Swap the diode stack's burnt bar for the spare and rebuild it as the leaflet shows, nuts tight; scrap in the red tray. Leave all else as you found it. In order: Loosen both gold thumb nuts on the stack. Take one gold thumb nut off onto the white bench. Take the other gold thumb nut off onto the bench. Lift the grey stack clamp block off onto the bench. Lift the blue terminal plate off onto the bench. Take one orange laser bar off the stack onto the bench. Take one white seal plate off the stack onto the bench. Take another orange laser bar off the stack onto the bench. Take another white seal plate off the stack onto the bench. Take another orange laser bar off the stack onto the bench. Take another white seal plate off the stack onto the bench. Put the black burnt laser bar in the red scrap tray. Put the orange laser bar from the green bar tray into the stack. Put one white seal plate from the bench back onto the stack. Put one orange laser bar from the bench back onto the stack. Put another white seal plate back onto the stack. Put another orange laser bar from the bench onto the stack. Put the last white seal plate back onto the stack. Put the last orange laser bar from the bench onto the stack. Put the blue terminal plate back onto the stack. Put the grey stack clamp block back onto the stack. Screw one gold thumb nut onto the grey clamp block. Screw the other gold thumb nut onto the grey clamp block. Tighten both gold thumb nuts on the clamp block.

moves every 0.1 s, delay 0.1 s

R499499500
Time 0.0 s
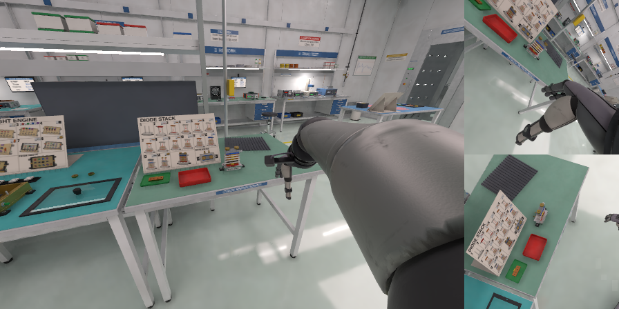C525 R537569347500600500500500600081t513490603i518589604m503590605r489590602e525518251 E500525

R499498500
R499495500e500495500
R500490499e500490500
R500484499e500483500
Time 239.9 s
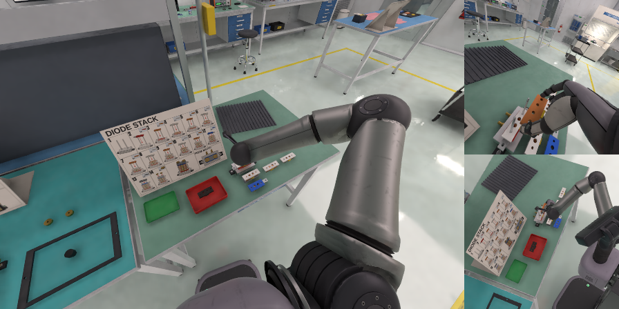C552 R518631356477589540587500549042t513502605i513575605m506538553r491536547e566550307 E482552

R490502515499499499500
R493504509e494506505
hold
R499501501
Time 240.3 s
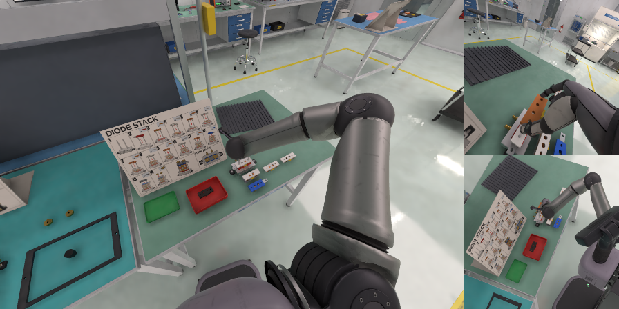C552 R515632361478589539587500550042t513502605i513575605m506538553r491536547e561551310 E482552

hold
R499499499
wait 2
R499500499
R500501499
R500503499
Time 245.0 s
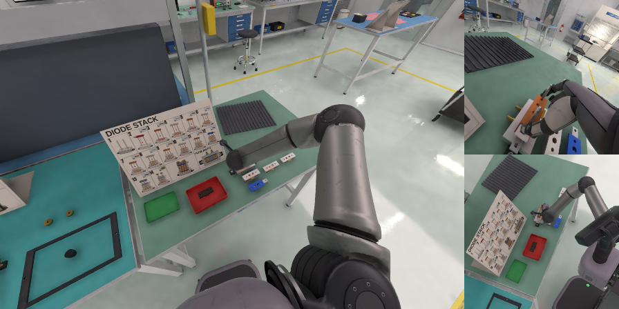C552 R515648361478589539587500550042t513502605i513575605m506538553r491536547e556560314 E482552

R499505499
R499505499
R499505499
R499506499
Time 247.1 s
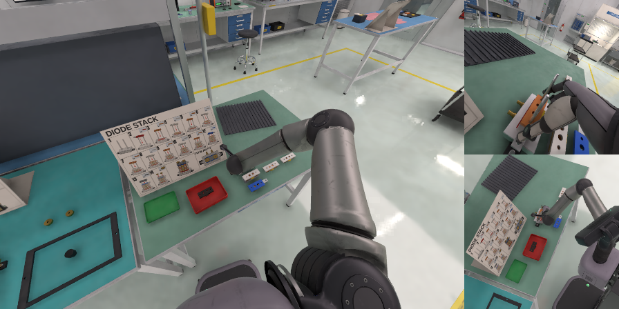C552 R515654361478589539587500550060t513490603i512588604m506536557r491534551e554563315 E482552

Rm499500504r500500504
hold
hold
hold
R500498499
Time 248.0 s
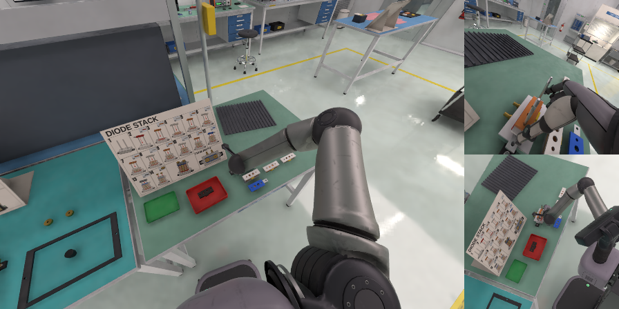C552 R518651359478589539587500550060t513489603i512588604m505536562r491534555e556562314 E482552

R549498492500501500500e544498481
R555499505
R559500517501501500500
R560499522
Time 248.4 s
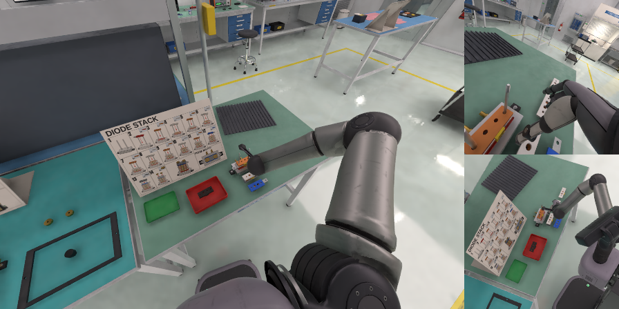C552 R535650358478589539587500549060t513489603i512588604m505536562r491534555e570560308 E482552

R560499525
R559499525501500500500
R557501524
R553504522501501500500
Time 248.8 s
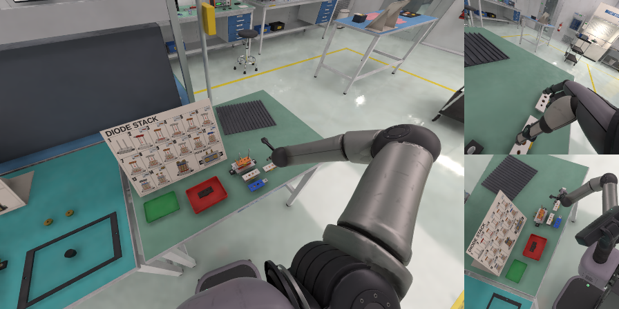C552 R556650367478589540587500549060t513489603i512588604m505536562r491534555e582560300 E482552

R542511517501501500500
R530518513
R516523507
R506522503
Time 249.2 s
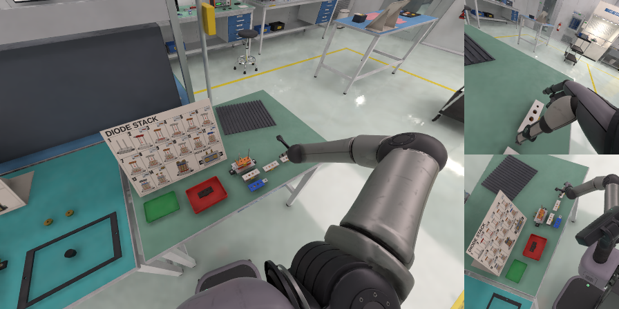C552 R570655373478589541587500549060t513489603i512588604m505536562r491534555e586563297 E482552

R501515500
hold
hold
hold
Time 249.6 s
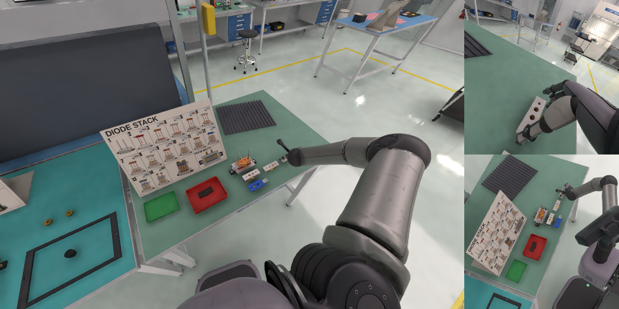C552 R571660374478588541587500549060t513489603i512588604m505536562r491534555e584566300 E482552

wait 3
R499504500
R498510499501499500500
R498513499
R499512499
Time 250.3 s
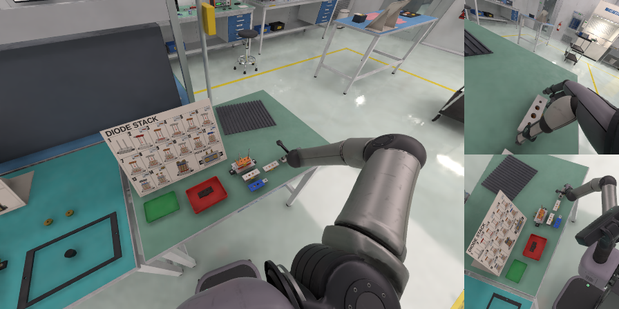C552 R571662374477588541587499549060t513489603i512588604m505536562r491534555e583567301 E482552

R499508499
hold
hold
hold
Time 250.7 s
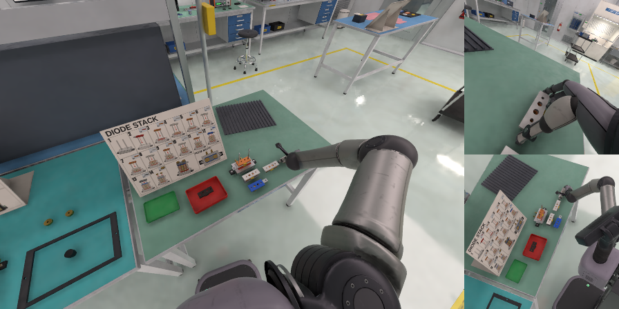C552 R571665374477588542587499549061t513489603i512588604m505536562r491534555e582569302 E482552

hold
Rt500504501i500496501
Rt500505501i500495501
Ri500499500
Rt500510503i500497501
Rt500515504i500492502m501500497r500500498
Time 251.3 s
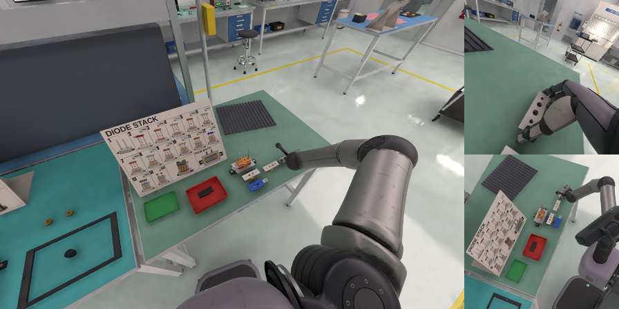C552 R571665374477588542587499549058t513490603i513585605m505536562r491534555e582569302 E482552

Rt500518504i500488503
Rr500500497
Ri500487503m500500497
R500500500t499515503r500500498
Rm500500497r500500498
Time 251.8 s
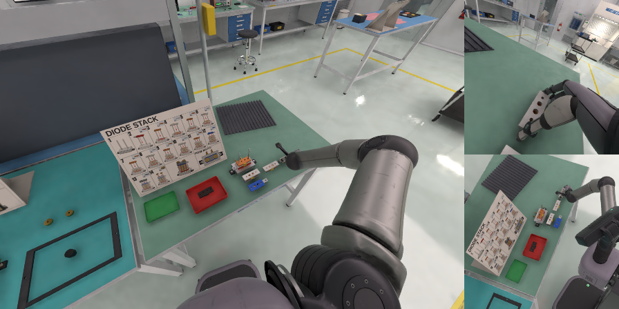C552 R571665374477588542587499549056t513493604i513586605m506536559r491534552e582569302 E482552

hold
Rm500500497r500500498
hold
R500499500m500500498r500501498
R500498500
R500495500m500501499r500501498
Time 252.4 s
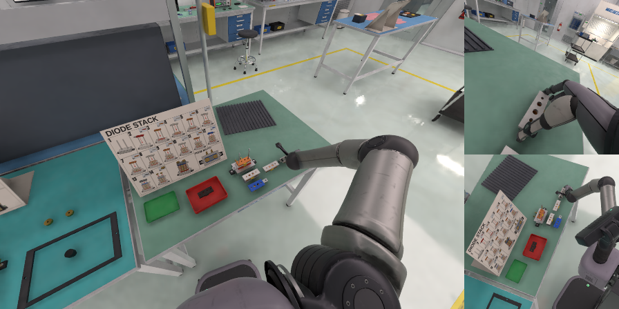C552 R571665374477588541587499549056t513492604i513586605m506537554r491535549e582569302 E482552

R499492500
R499485499e508493492
R497478498e510490490
R487471493e511487488
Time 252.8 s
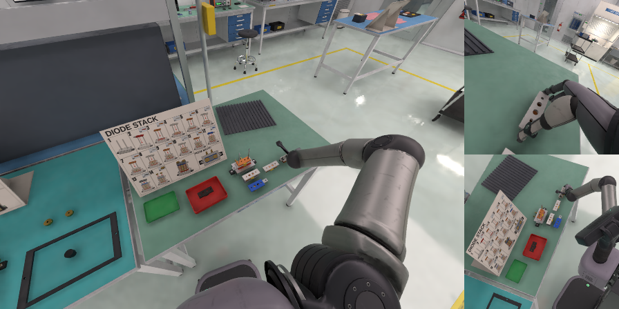C552 R571662374477588541587499549056t512493604i513586605m506537553r491535547e583568301 E482552

R476466488e509484489
R465465483e507484490
R460465481
R458467480
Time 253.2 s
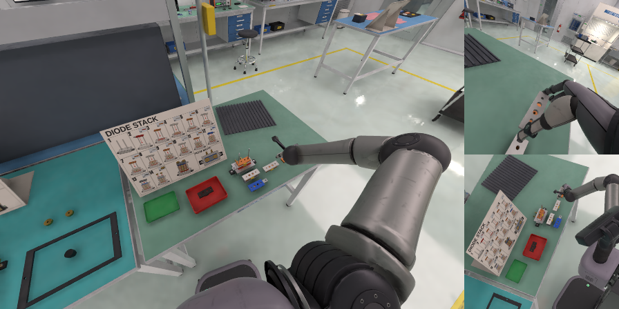C552 R563650370477588542587499549056t512493604i513586605m506537553r491535547e586563297 E482552

R458469480
R458474482
R458479483
R460484485
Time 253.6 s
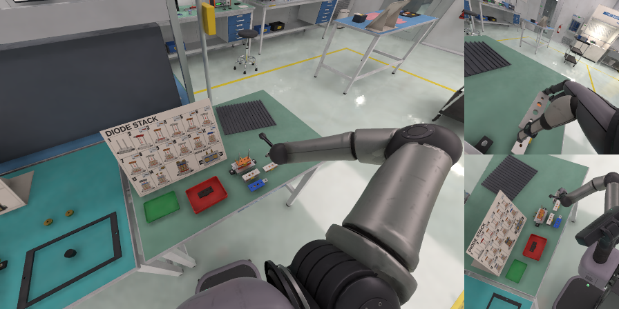C552 R548640363477588542587499549056t512493604i513586605m506537553r491535547e585557297 E482552

R461488486
R462490487
R462491488500501500500
R462491488
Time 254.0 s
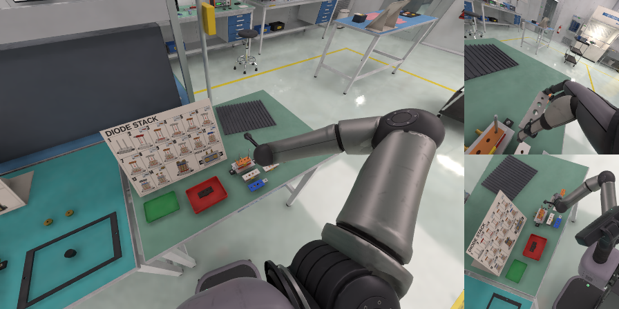C552 R535636358477588542587499549056t512493604i513586605m506537553r491535547e577553301 E482552

R463492488t501515503m500500499r500501499
R467493489e478497511
R473494491
R483496494
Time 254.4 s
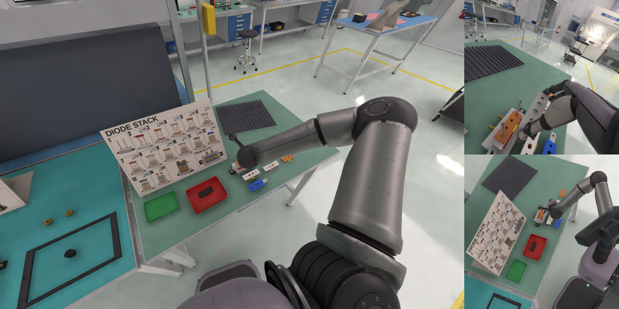C552 R523633355478588542588499548056t513493604i513586605m506537552r491536547e568550306 E482552

hold
R497499498
hold
hold
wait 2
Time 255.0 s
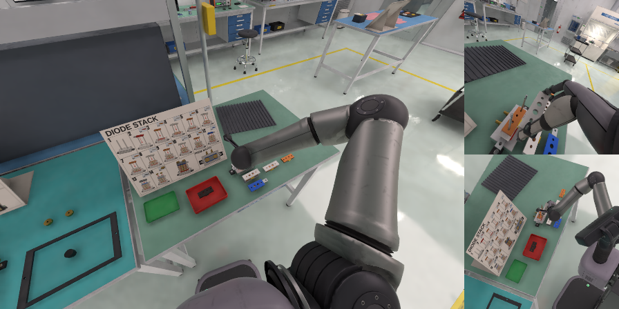C552 R519633354478588542587499548056t513493604i513586605m506537552r491536546e565550308 E482552

R494499508
R488499517
R486502520501500500500
R488504517
